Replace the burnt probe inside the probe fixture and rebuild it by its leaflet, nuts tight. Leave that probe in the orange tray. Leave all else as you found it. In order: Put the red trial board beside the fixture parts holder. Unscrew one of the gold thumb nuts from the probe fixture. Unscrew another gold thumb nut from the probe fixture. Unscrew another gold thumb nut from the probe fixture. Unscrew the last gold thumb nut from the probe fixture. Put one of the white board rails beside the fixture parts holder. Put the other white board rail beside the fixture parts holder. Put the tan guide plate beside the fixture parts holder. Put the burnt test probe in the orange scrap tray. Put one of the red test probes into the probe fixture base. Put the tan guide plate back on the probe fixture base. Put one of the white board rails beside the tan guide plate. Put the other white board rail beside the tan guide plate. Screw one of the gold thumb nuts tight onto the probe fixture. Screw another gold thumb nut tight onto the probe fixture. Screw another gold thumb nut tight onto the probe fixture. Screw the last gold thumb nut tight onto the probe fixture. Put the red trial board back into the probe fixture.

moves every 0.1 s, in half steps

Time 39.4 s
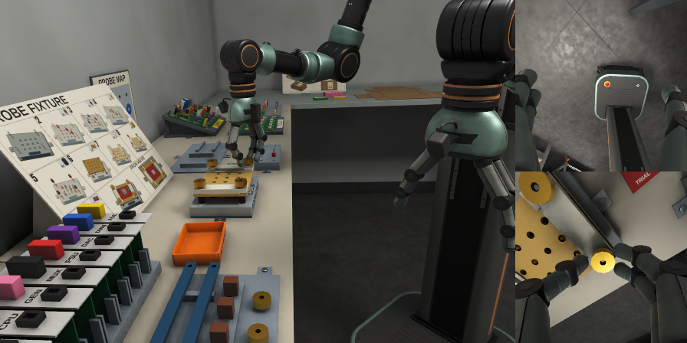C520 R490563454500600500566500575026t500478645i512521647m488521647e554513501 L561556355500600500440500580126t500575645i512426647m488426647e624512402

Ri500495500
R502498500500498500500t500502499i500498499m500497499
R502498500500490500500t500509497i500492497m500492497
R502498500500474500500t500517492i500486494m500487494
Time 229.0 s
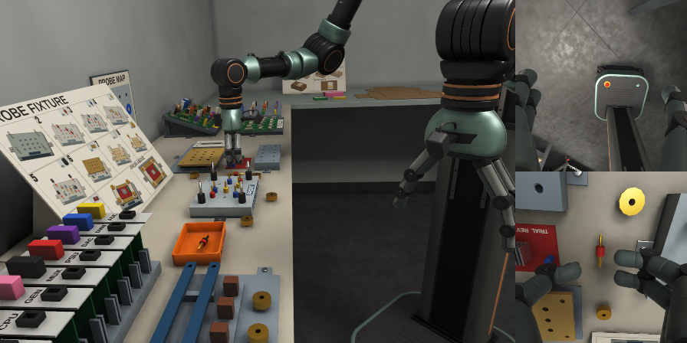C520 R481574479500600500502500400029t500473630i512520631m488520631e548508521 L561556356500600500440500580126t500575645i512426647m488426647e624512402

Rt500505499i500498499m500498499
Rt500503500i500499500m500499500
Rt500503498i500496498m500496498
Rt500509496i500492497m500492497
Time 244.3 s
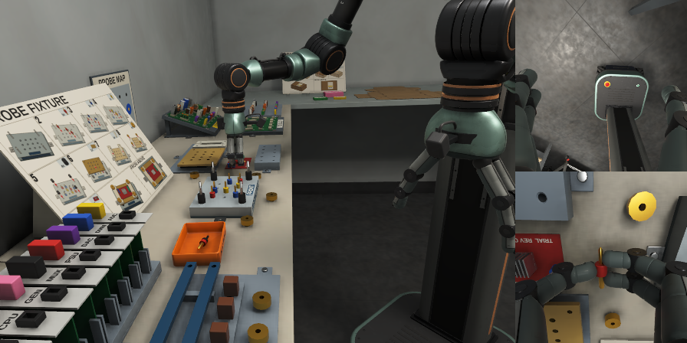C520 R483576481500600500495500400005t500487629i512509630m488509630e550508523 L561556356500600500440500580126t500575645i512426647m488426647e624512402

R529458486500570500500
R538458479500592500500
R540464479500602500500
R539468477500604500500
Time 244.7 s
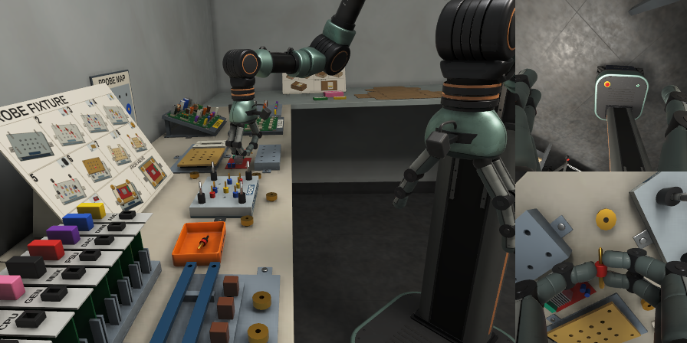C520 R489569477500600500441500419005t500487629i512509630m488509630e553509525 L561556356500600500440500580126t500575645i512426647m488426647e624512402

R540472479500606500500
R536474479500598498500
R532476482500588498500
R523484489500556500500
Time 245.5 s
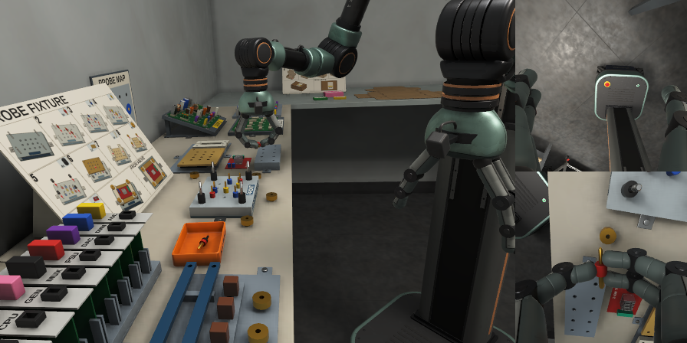C520 R498563472500600500401500489005t500487629i512509630m488509630e558511523 L561556356500600500440500580126t500575645i512426647m488426647e624512402

B500501491
B499504475
B498506458
B498507450
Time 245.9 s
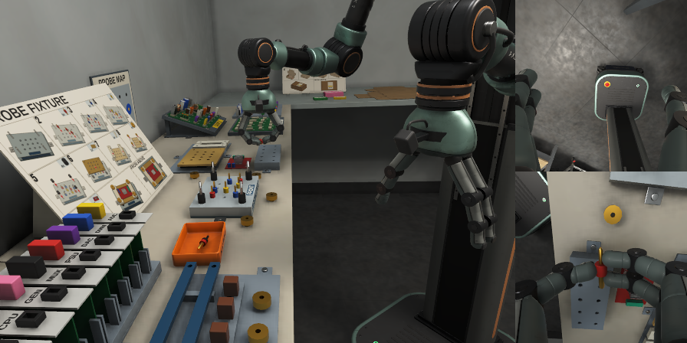C520 R500563483500600500400500497005t500487629i512509630m488509630e563511527 L553556361500600500447500585126t500575645i512426647m488426647e621512402

B499507452
B499506465
B499503482
hold
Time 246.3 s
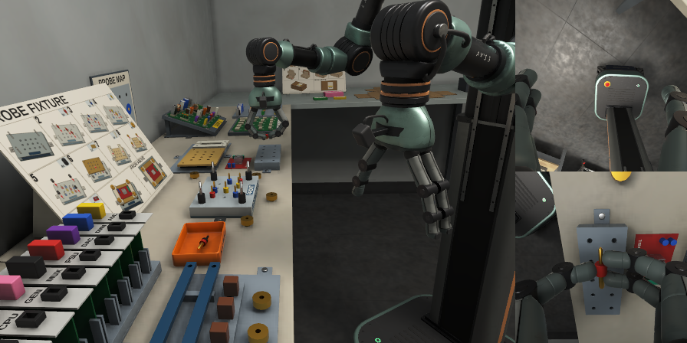C520 R504563492500600500400500506005t500487629i512509630m488509630e572511532 L546556367500600500454500589126t500575645i512426647m488426647e616512402

hold
hold
hold
hold
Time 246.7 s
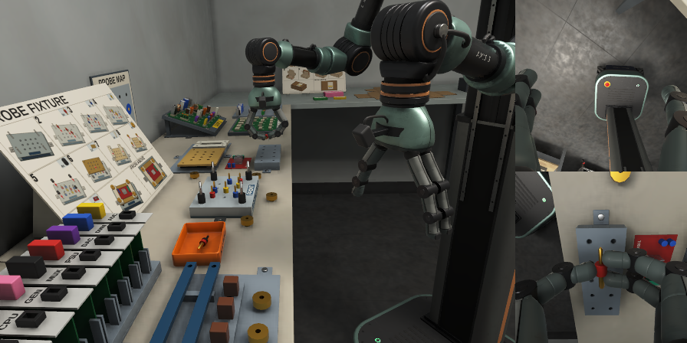C520 R503563492500600500400500505005t500487629i512509630m488509630e572511532 L546556367500600500454500589126t500575645i512426647m488426647e616512402

hold
R506496483500528500500
R508496469500556500500
R510502466500558500500
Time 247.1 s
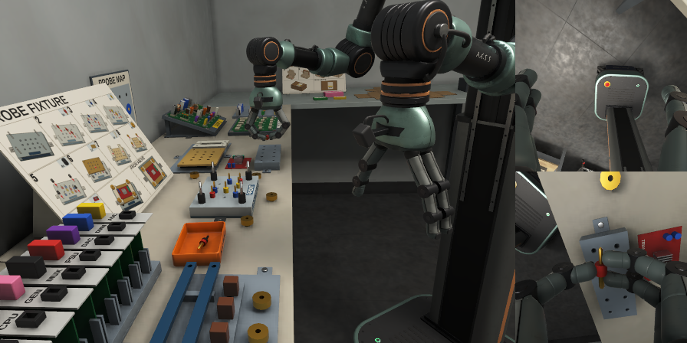C520 R504562488500600500405500530005t500487629i512509630m488509630e573512529 L546556367500600500454500589126t500575645i512426647m488426647e616512402

R509510475500544500500
R506508487500526500500
R503502496
hold
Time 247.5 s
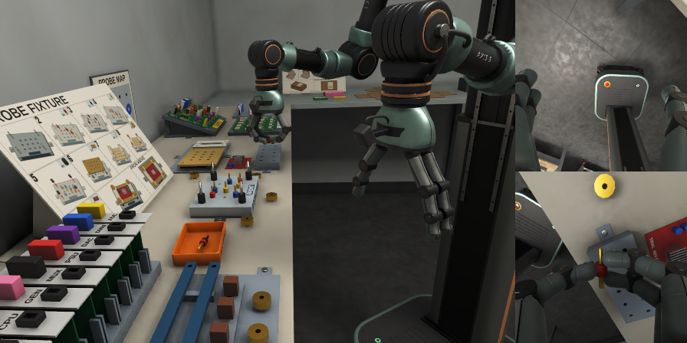C520 R505564486500600500411500545005t500487629i512509630m488509630e574514525 L546556366500600500454500589126t500575645i512426647m488426647e616512402

R502498500500500502500
hold
hold
R502498502483500508500
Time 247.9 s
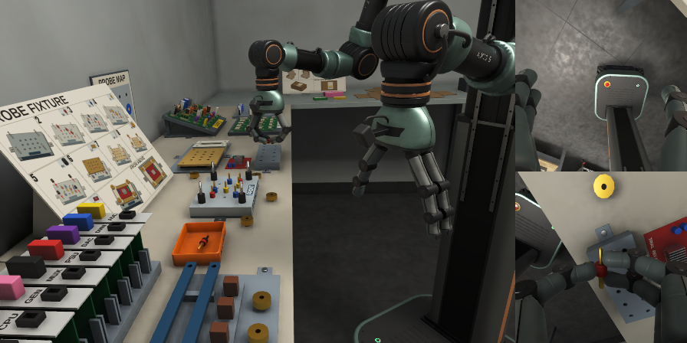C520 R505564485499600498411500545005t500487629i512509630m488509630e574514524 L546556366500600500454500589126t500575645i512426647m488426647e616512402

R502498504468498516500
R505498507460500519500
R505498505458500519500
R504498503458500521500
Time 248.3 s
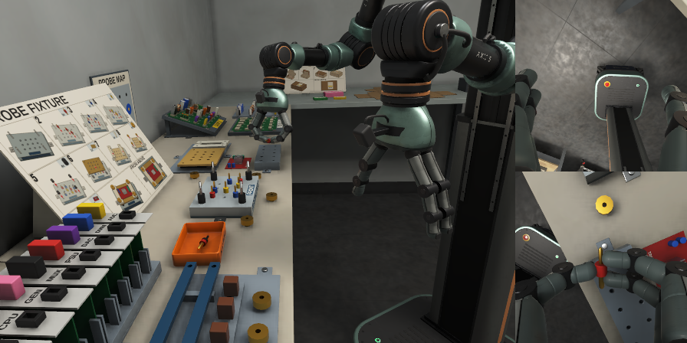C520 R505564486485594470411500545005t500487629i512509630m488509630e579507545 L546556367500600500454500589126t500575645i512426647m488426647e616512402

R504498501458500521500
R504500503458500519500
R505500505458500519500
R505500505458500521500
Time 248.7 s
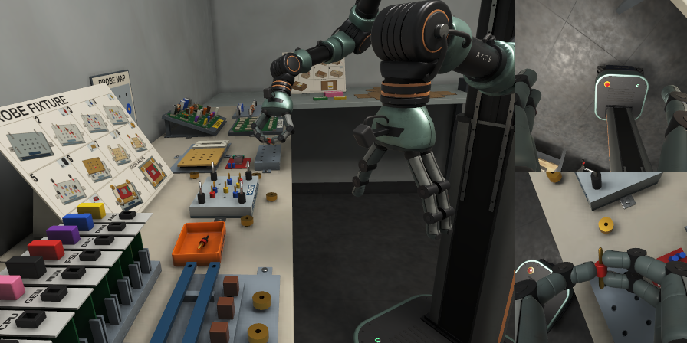C520 R505564486474581447411501545005t500487629i512509630m488509630e583496561 L546556366500600500454500589126t500575645i512426647m488426647e616512402

R505500505458500521500
R505500507464500519500
R505500505470500516500
R504502503470500516500
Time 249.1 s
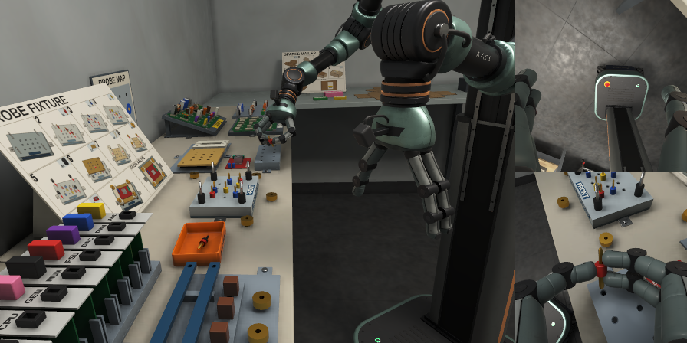C520 R506564487465560428410501544005t500487629i512509630m488509630e587493565 L546556367500600500454500589126t500575645i512426647m488426647e616512402

R504502503472502516500
R504502503470502516500
R506500503468500516500
R505500505464500519500
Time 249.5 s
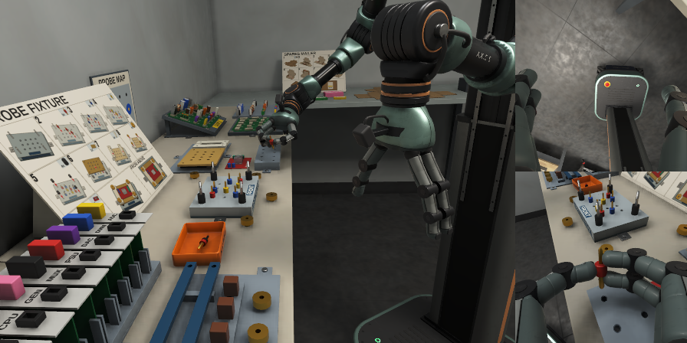C520 R506565488458536416411501545005t500487629i512509630m488509630e591497561 L546556367500600500454500589126t500575645i512426647m488426647e616512402

R505502507460500521500
R505504507461500523500
R505506505466500518500
R504508501483500510500
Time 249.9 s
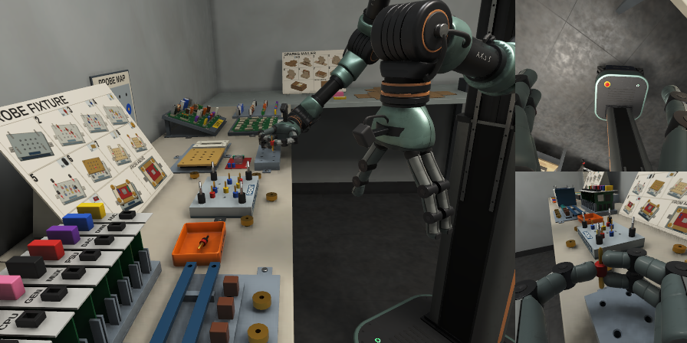C520 R507566490455507411411501545005t500487629i512509630m488509630e589505551 L546556367500600500454500589126t500575645i512426647m488426647e616512402

R504510498
R504512498500500500500
R502512500
R502514500
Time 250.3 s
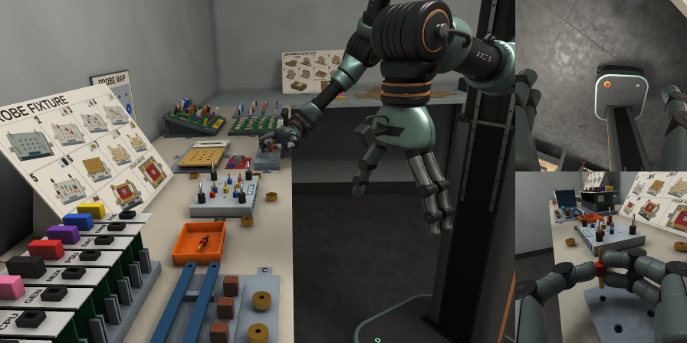C520 R507568489455507411411500545005t500487629i512509630m488509630e588507547 L546556367500600500454500589126t500575645i512426647m488426647e616512402

R502510500
hold
R502500500
hold
hold
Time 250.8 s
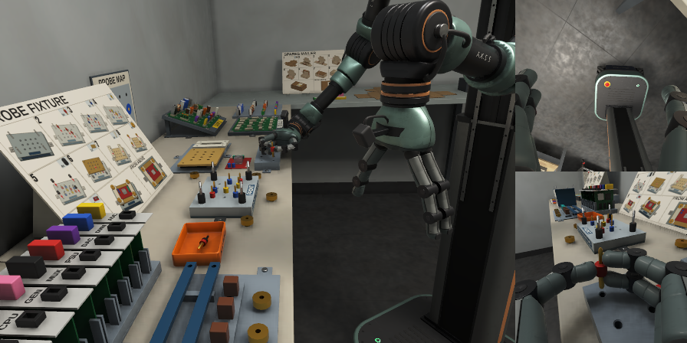C520 R507570489455507411411500545005t500487629i512509630m488509630e587507546 L546556367500600500454500589126t500575645i512426647m488426647e616512402

R504502499505500511500
R506506499510498519500
R506506499508498513500
R504506499
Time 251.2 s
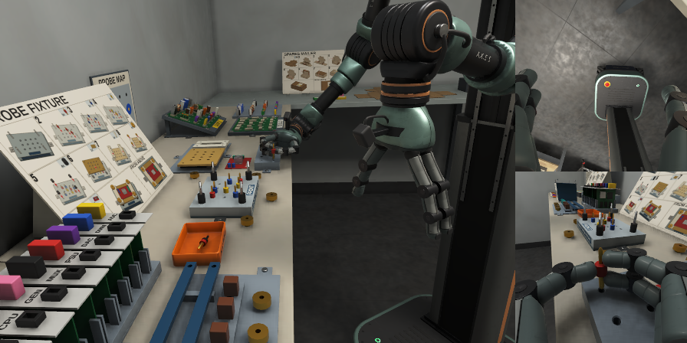C520 R507571489455507411411491544005t500487629i512509630m488509630e587508545 L546556367500600500454500589126t500575645i512426647m488426647e616512402

R502506500
R502504500
R502504498
hold
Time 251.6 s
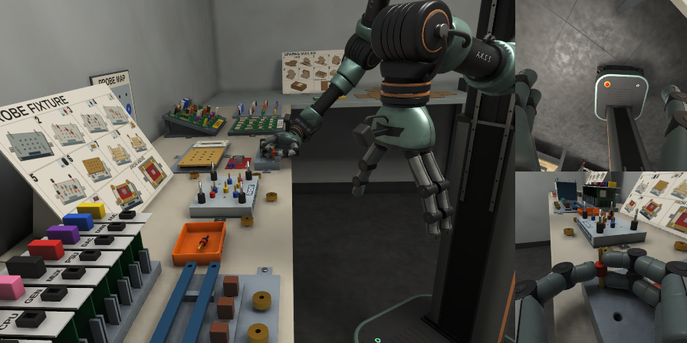C520 R507573489455507411411490544005t500487629i512509630m488509630e586508544 L546556367500600500454500589126t500575645i512426647m488426647e616512402

R502502500
R504502499
hold
R502500500
